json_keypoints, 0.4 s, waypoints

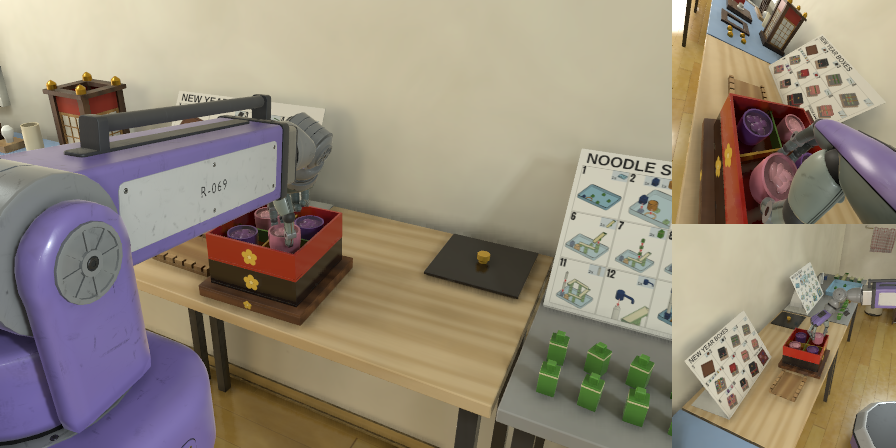R 610 128 146, 0 -2 -100, 68 74 -1, 52, tips 15 13 122, 24 80 123, 6 80 123, -8 30 67, -17 31 59. Base. Camera -148 -381 619, 79 42 -45, 47 -88 0
{"arm": {"points": [609.4, 130.5, 266.0, 585.3, 101.9, 146.4, 634.0, 155.1, 145.6], "thumb": [15.4, 13.2, 122.1], "index": [24.0, 80.4, 122.9], "middle": [6.2, 80.4, 122.9], "ring": [-8.0, 29.5, 66.7], "little": [-17.1, 30.6, 59.5]}, "base": [0.0, 0.0, 0.000]}

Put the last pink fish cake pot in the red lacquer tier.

{"arm": {"points": [609.0, 130.4, 241.5, 590.0, 107.2, 121.9, 628.8, 149.4, 121.2], "thumb": [15.4, 20.2, 121.1], "index": [23.7, 74.6, 122.8], "middle": [6.3, 75.7, 122.1], "ring": [-8.7, 29.6, 65.2], "little": [-16.0, 30.7, 60.0]}, "base": [0.1, -0.2, 0.000]}
